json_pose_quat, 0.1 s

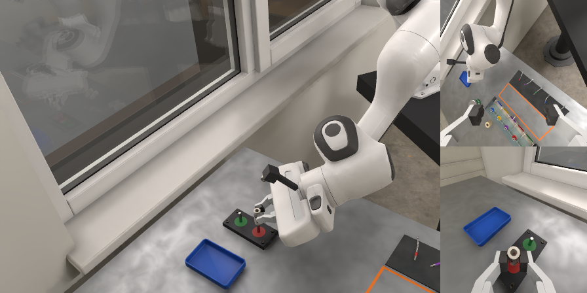R 754 124 75, 90 -22 -38, -24 -97 0, 14. L 418 355 314, 14 -59 -79, -90 26 -35, 80. Camera 923 708 752, -13 -77 -62, -96 26 -12
{"right": {"position": [0.754, 0.124, 0.075], "rotation": [0.066, 0.825, -0.099, 0.552], "gripper": 0.014}, "left": {"position": [0.418, 0.355, 0.314], "rotation": [0.114, 0.528, -0.787, 0.300], "gripper": 0.080}}

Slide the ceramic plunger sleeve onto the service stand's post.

{"right": {"position": [0.754, 0.124, 0.071], "gripper": 0.000}}
